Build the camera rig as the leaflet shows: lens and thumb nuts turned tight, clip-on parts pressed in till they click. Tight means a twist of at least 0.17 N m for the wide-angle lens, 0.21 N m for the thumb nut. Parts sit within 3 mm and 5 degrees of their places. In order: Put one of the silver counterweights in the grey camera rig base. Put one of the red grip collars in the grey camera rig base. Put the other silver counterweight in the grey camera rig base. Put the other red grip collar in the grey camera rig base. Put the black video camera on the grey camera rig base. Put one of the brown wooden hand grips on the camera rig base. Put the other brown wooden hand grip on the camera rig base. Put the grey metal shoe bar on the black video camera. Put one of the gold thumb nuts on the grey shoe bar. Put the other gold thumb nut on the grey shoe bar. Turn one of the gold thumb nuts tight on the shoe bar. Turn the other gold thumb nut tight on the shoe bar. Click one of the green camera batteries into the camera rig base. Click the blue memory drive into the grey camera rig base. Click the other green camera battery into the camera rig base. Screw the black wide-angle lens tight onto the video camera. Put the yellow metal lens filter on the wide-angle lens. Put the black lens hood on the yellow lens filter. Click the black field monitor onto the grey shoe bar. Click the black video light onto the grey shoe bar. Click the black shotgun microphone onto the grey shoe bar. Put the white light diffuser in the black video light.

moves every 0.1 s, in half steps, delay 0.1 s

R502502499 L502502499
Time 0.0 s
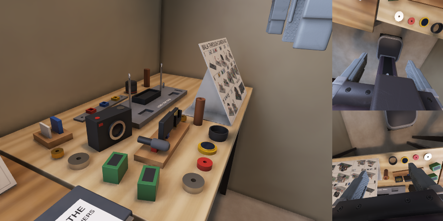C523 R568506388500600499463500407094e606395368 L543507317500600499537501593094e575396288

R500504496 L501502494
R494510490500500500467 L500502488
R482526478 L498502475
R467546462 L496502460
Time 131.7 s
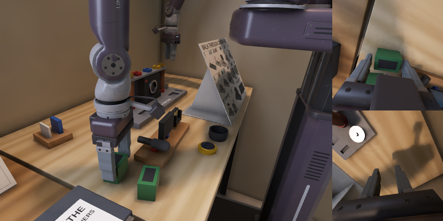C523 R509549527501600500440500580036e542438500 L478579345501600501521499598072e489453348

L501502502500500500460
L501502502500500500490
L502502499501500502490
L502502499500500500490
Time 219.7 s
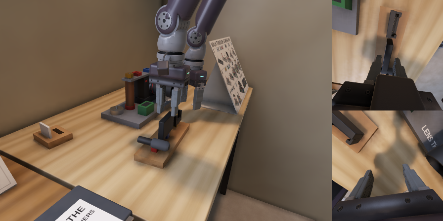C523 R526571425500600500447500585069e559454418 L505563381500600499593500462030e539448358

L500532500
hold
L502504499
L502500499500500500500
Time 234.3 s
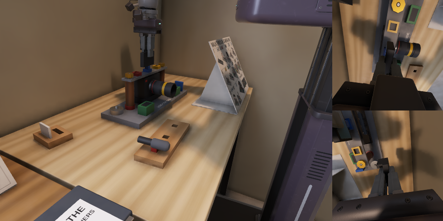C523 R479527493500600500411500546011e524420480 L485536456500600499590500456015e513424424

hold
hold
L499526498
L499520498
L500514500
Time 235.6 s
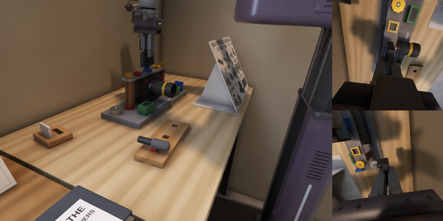C523 R478527494500600500411500546011e524420480 L485535456500600499590500456015e513423424

L500498500500500500511
hold
hold
hold
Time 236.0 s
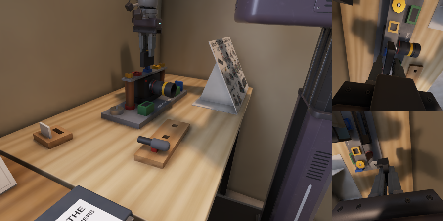C523 R478527494500600500411500546011e524420480 L485535456500600499590500456026e513423424

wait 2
L502496496
L502488496
L502472496
L502450496500498500500
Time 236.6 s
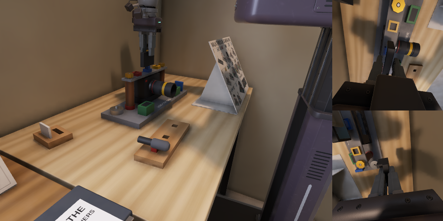C523 R478527494500600500411500546011e524420480 L485534456500600499590500456026e514422424

R502498496 L504450481500480500540
R506496491 L508470450500452500540
R514488481 L510496427500430500540
R523474469 L512514414500416500531
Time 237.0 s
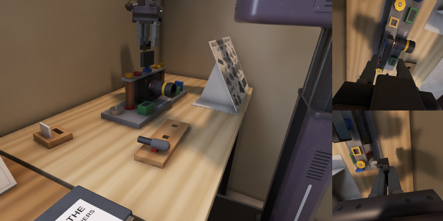C523 R479527493500600500411500546011e525420480 L485525451500600499596500471063e516414419

R534462452 L512526411498412501500
R545452436 L513532409498412501500
R550454433 L512534411498412501500
R549464436 L512534411500412500500
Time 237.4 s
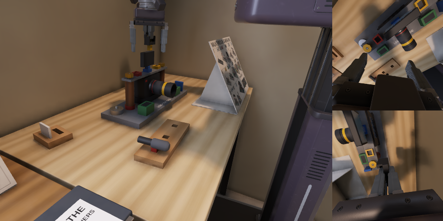C523 R485519484500600500411500546011e530409474 L488529433500600499594501534094e514411411

R537496450 L512536411500412500500
R519540474 L512538411498412501500
R506568491 L511542413498412501500
R502572499 L511542413498414501500
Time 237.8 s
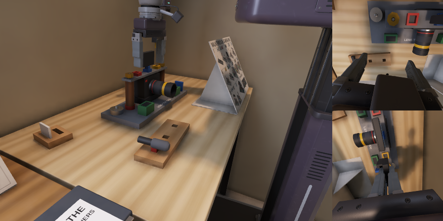C523 R493518474500600500411500546011e532405468 L490536414500600499553500585094e509413403

R502558499 L514542413498414501500
R504538500 L514542410498412501500
R504520500 L514542410499410503500
L514542410499412503500
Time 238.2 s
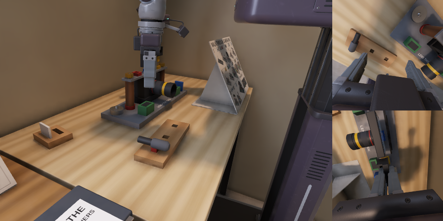C523 R493531474501600500411501546011e527413469 L493545395500600499491501600094e504419392

L512544411498414501500
L511548413498412501500
L509546421498418501500
L508544431498430501500
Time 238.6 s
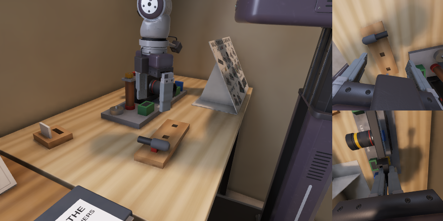C523 R493531474500600500411500546011e526414469 L496554376500600500431500572094e506429376

L506536446498448501500
L505526466498470501500
L500514486498486501500
L500506496
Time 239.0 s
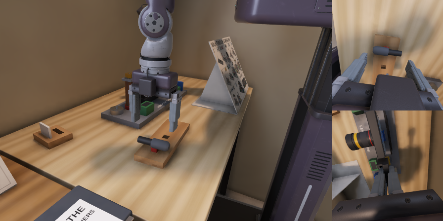C523 R493531473500600500411500546011e526414469 L497562365500600499408501540094e509437367

hold
hold
hold
hold
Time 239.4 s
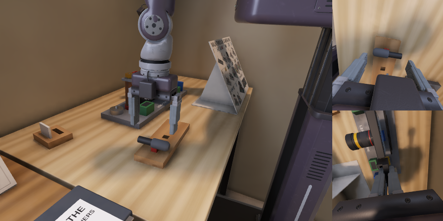C523 R493531474500600500411500546011e526414469 L497563364500600499407501538094e509437366

hold
L502502503
hold
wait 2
R500508500498498501500
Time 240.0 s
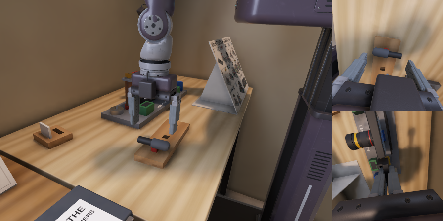C523 R493531474500600500411500546011e526414469 L497563365500600499408501538094e510438367

R499514498
R499516498
R500512500
R503512501
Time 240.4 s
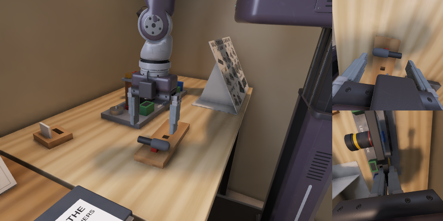C523 R492534473500600499411501545011e525416469 L497563365500600499408501538094e510438367

R503514501
R503512501
hold
hold
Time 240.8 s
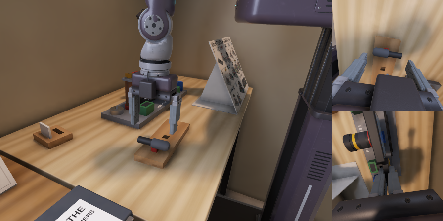C523 R492535473500600499411501545011e524418469 L497563365500600499408501538094e510438367

R503516501
R503528501
R503530501
R503532501
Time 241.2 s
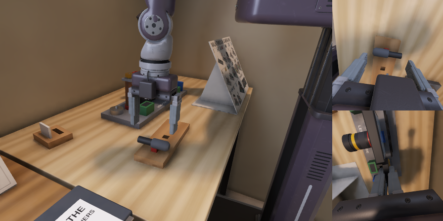C523 R492536473500600499411501545011e524418469 L497563365500600499408501538094e510438367

R501536502
R501532502
hold
hold
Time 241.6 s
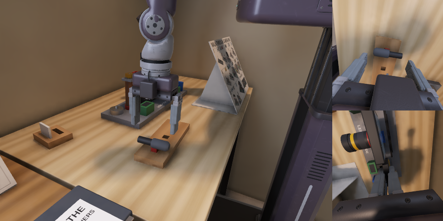C523 R492537473500600500411500545011e523420470 L497563364500600499408500538094e509438367

R501526502
R501518502
R503514501
R503510501
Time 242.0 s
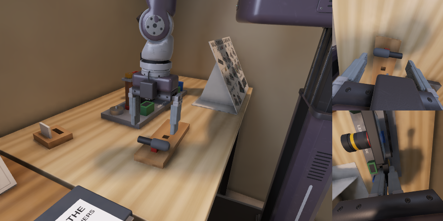C523 R492537473500600500411500545011e524420469 L497563364500600499408501538094e510438367

hold
hold
R501502502
R503498501
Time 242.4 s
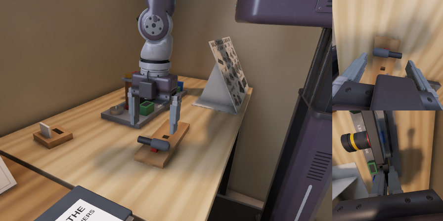C523 R492537473500600500411500545011e524419469 L497563365500600499408501538094e510438367

R503496501
hold
hold
R503498501500500500510 L504520500501498502500
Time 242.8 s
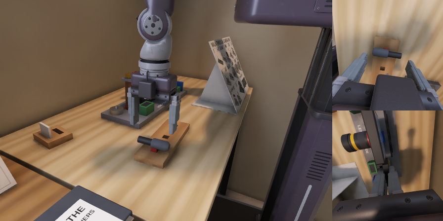C523 R492537473500600499411500545011e524419469 L497563365500600499408501538094e510437367

L506540501
L504552502503498501500
R501500502 L501556502
R501494502 L503548501
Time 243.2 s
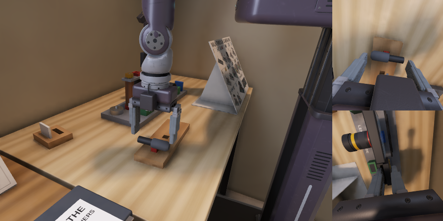C523 R492537473500600499411500545021e524419469 L497571365500600500407500537094e506444366

R503484501 L503534501
R504466507 L503516501
R502454518 L503504501500500500460
R491472553 L501500502500500500460
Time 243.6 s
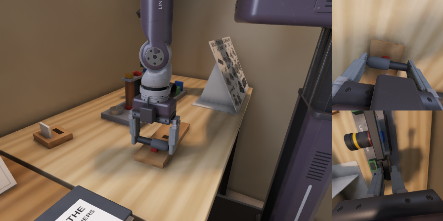C523 R492531474500600499411500545021e526415470 L497577365500600500407500537094e505451366

R481502590 L501502502500500500460
R478524614 L501502502498500501490
R478534618 L501502502498500501490
R482532606 L503502501500500500490
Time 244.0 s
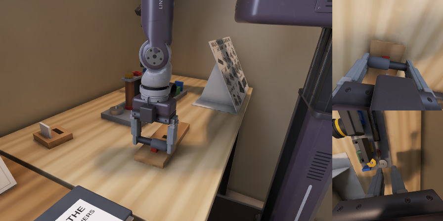C523 R488532493501600499411501545021e527417480 L497577365500600500407500537085e506451366

R485528585
R490520556 L502496499
R496512531 L502488499
L501468502
